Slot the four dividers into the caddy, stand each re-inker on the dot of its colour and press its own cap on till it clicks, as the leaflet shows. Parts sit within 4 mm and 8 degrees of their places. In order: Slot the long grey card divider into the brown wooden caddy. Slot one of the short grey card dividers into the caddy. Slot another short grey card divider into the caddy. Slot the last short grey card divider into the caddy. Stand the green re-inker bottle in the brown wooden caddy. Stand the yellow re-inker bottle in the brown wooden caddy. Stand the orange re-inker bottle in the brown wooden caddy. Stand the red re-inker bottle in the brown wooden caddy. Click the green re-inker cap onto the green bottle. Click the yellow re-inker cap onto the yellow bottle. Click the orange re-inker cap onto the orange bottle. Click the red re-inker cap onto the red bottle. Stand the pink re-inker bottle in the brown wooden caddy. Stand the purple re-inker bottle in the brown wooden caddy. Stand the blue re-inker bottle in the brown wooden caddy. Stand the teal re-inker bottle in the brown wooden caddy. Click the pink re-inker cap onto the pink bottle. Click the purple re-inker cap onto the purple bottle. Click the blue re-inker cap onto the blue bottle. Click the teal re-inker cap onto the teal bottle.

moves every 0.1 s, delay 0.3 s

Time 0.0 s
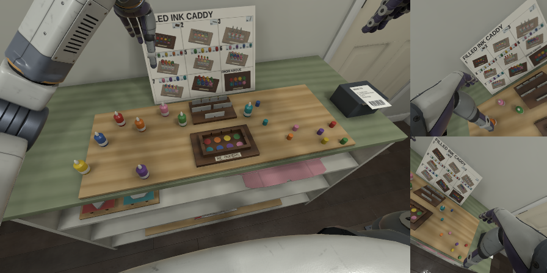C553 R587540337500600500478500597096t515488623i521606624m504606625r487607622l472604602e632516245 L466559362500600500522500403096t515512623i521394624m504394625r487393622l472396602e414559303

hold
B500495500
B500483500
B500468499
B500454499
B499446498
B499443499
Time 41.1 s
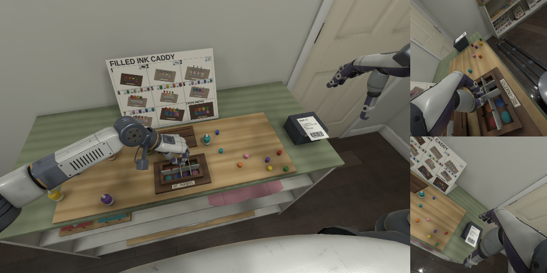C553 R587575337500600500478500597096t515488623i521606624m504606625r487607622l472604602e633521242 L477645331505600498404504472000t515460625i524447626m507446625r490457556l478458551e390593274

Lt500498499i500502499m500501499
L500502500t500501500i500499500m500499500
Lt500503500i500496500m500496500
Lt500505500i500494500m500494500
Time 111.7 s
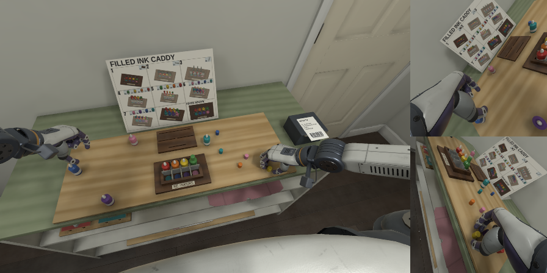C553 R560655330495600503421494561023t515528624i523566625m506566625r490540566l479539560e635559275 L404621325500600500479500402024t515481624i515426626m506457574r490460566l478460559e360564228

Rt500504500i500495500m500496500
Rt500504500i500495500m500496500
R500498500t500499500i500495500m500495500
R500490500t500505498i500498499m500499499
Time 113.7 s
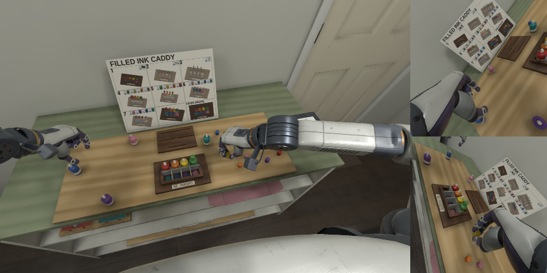C553 R517631331495600503421494561006t515536624i524556625m506558625r490541557l478541552e619574298 L404621325500600500479500402024t515481624i515426626m506457574r490460566l478460559e360564228

R446501501r499502499e448518526
R460505501e461512517
R474509500t503516494
R488508500t503517494i498491497m500492496
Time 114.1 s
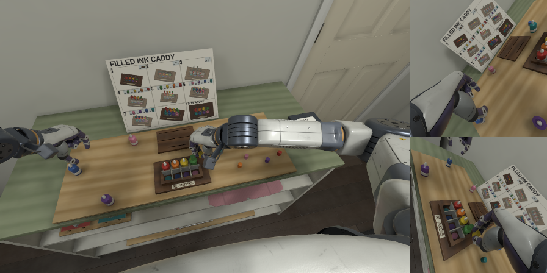C553 R493631331495600503421494561006t515536624i524556625m506558625r490542556l478542551e599586312 L404621325500600500479500402024t515481624i515426626m506457574r490460566l478460559e360564228

R495504500
hold
hold
hold
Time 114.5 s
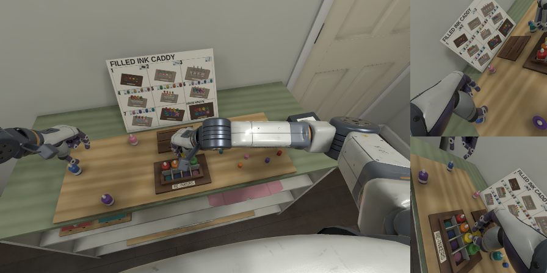C553 R481634331495600503421494561006t515536624i524556625m506558625r490543556l478542551e587590316 L404621325500600500479500402024t515481624i515426626m506457574r490460566l478460559e361564228

hold
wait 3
R501504499
R501508498
R501511498
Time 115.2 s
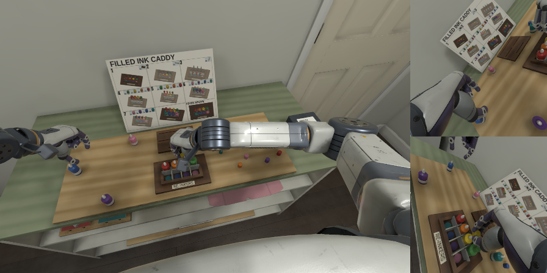C553 R481634331495600503421494561006t515536624i525556625m507558625r489543556l478542551e586590316 L404621325500600500479500402024t515481624i515426626m506457574r490460566l478460559e360564228

R500510499
R500508500
R500505500
R500505500
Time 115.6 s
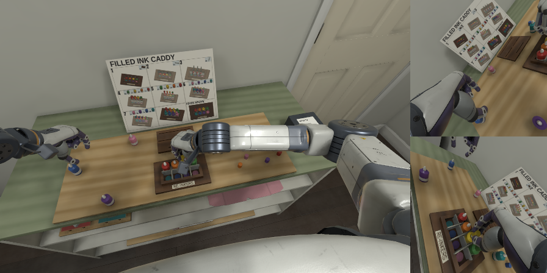C553 R481637331495600503421494561006t515536624i525556625m507558625r489543556l478542551e587592316 L404621325500600500479500402024t515481624i515426626m506457574r490460566l478460559e360564228

R500506500
R500508500
R500511500
Rt504517494i497491496
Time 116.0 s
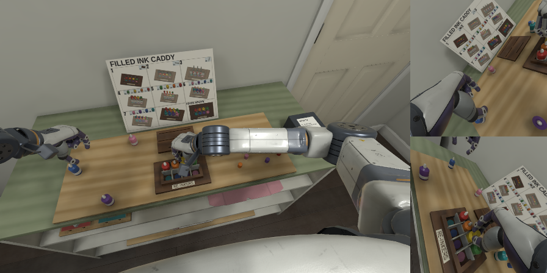C553 R481640331495600504421494561006t515536624i525556625m506558625r489543556l478542551e587593315 L404621325500600500479500402024t515481624i515426626m506457574r490460566l478460559e360564228

R501508500
R501504500
R501498500
R501494500
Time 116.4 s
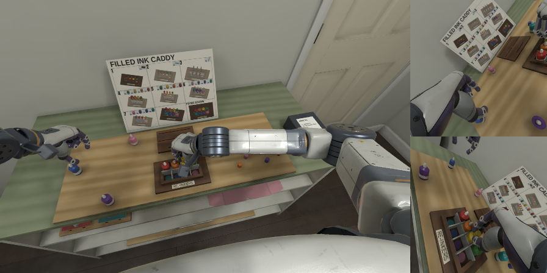C553 R481640331494600504421493561006t515536624i524556625m506558624r489543556l478542551e586594315 L404621325500600500479500402024t515481624i515426626m506457574r490460566l478460559e360564229

R500490500
R500491500
hold
R500499500
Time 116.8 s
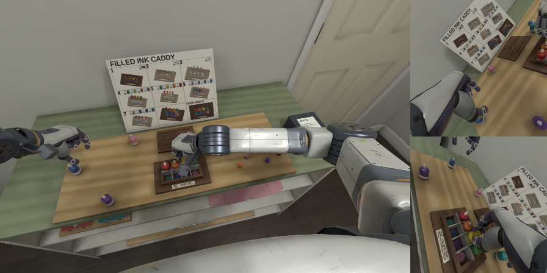C553 R481639331495600503421494561006t516536624i524557625m506558624r489543556l478542551e587593314 L404621325500600500479500402024t515481624i515426626m506457574r490460566l478460559e360564228

hold
hold
hold
R500503500
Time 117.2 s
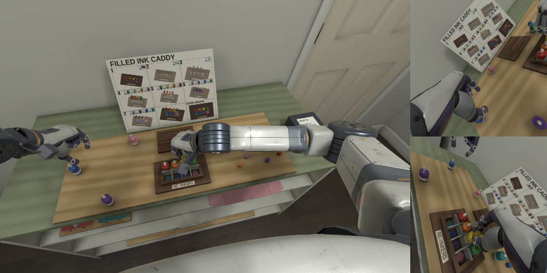C553 R481637331495600503421494561006t516536624i524557625m506558624r489543556l478542551e587592315 L404621325500600500479500402024t515481624i515426626m506457574r490460566l478460559e360564228

R500506500
R500508500
R500507500t502513496i498493498m499494498
R500505500t501504499i499498499m500498499
Rt500499500i500501500m500501500
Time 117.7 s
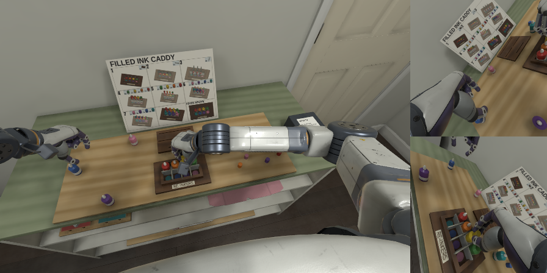C553 R481638331495600504421494561006t516536624i524557625m506558624r489543556l478542551e587593315 L404621325500600500479500402024t515481624i515426626m506457574r490460566l478460559e360564228

Rt500497500i500503500m501503500
Rt500497500i500503500m500504500
hold
Rm500502500
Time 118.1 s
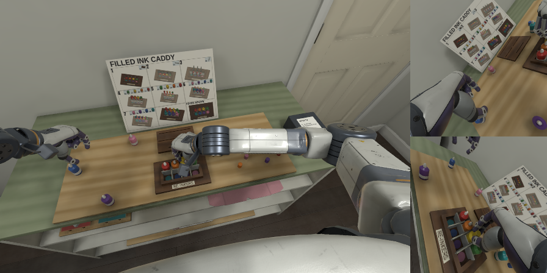C553 R481640331495600504421494561008t516535624i523558625m506559625r489543556l478542551e586593314 L404621325500600500479500402024t515481624i515426626m506457574r490460566l478460559e360564228

Rt500499500i500502500m500500501r500498504l501498502
Rt500498500r500499503l500499503
Ri500502500r500498507l501498506
Rr500500504l500499504
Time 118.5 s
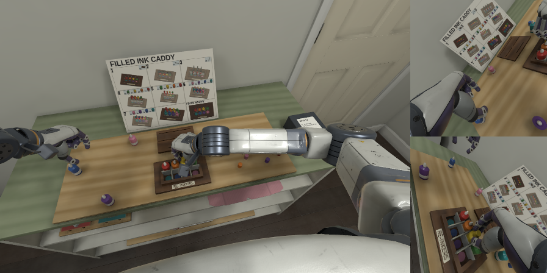C553 R481640331495600503421494561014t516532624i523561625m506563625r490543556l478542551e587594314 L404621325500600500479500402024t515481624i515426626m506457574r490460566l478460559e360564228

Rm500501500r500500504
R500498500r500500502l500500502
R500490500r500500502
R503481500t500494500i500506500m500506500r500500502e503488506
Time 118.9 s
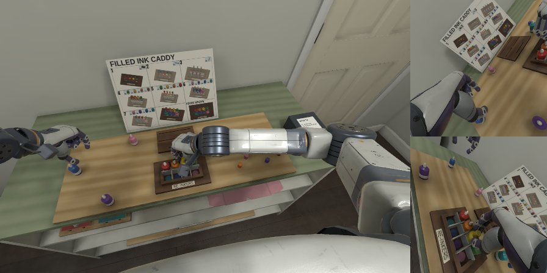C553 R481640331495600503421494561017t515531624i523563625m506562626r490541562l478540556e587594314 L404621325500600500479500402024t515481624i515426626m506457574r490460566l478460559e360564228

R517476501500502500500l501500501
R532477502500504500500r500499501
R546486502500506500500i500502500l501500501
R553496503500507500500r500499501l500499501
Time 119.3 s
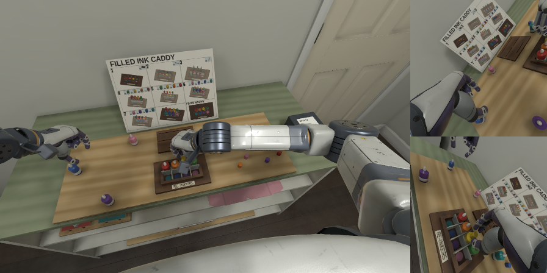C553 R482635331495600504421494561023t515528624i523566625m506566626r490541565l478540558e587592315 L404621325500600500479500402024t515481624i515426626m506457574r490460566l478460559e360564228

R555502503500508500500
R555503503500508500500
R555503503500508500500e543474467
R554504504500508499500
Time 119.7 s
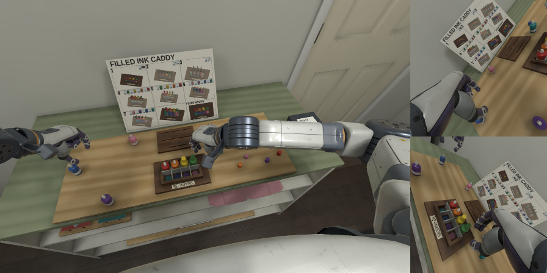C553 R500631332495600504427494568029t515525624i523569625m506569626r490540566l479539559e602585310 L404621325500600500479500402024t515481624i515426626m506457574r490460566l478460559e360564228

R553508504500507500500
R548515503500507500500
R533526502
R516534501
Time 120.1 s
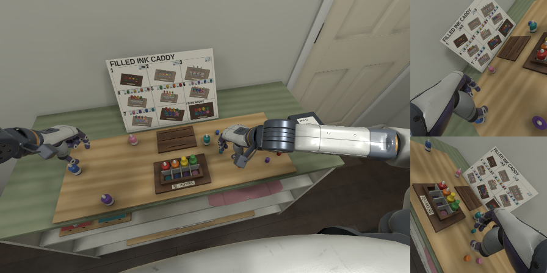C553 R522632334496600505435493576029t515525624i523569625m506569626r490540566l478539560e620575297 L404621325500600500479500402024t515481624i515426626m506457574r490460566l478460559e360564228

R504533500
R500526500500501500500
R499515500
R500507500
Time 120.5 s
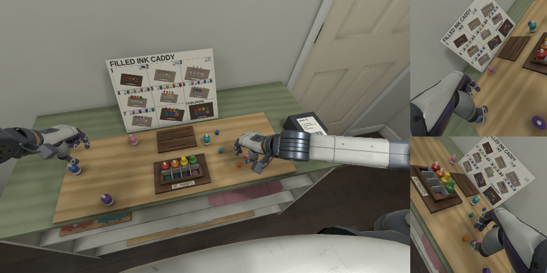C553 R534642334496600505439493579029t515525624i523569625m506569626r490540566l478539560e627571287 L404621325500600500479500402024t515481624i515426626m506457574r490460566l478460559e360564228

hold
hold
hold
hold
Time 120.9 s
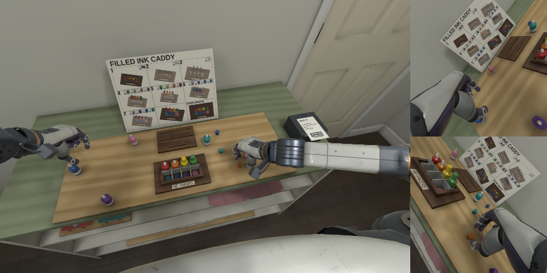C553 R534648334496600505439493579029t515525624i523569625m506569626r490540566l478539560e626575287 L404621325500600500479500402024t515481624i515426626m506457574r490460566l478460559e360564228

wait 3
R498506499
R497512499499500499500
R497516499
R498515500
R500510499
R500504499
